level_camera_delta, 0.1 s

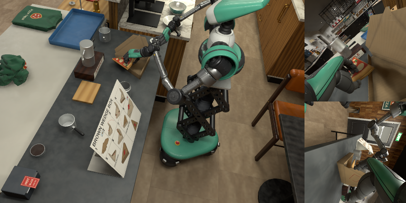R 137 1100 1467, -84 53 -11, 11 -4 -99, 79, tips 14 -6 123, 19 86 129, 4 91 125, -13 106 121, -28 104 102. L -32 1100 1242, -22 97 6, 93 23 -28, 25, tips 15 -27 124, 21 -65 126, 4 -69 124, -13 -67 121, -28 -64 109. Base. Camera 2096, 8 77 63, 99 -10 0

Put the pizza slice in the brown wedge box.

R500500500500500500501t499500500i500500500r500500500l500500500 L529508540500502500485t501488497i499510497m500500500r500502500l500500500 B500500500
